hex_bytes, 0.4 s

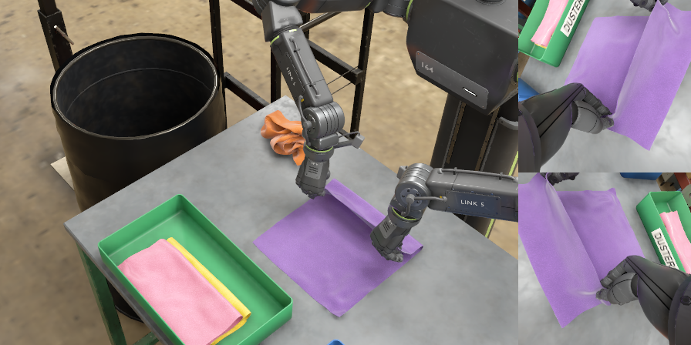R 128 1099 994, 17 90 41, -35 44 -82, 0, tips 11 34 105, 18 44 106, 3 41 107, -11 38 103, -23 40 92. L 271 1100 831, 43 90 12, 87 -44 23, 0, tips 12 -34 105, 17 -43 106, 4 -40 106, -10 -38 102, -23 -40 92. Base. Camera 1975, -1 72 69, 100 1 0

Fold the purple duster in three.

78596186788C8027FEFFF80080080080080080080080080080080080080080080077C6A08647807FC7FDFFF800800800800800800800800800800800800800800800800800800
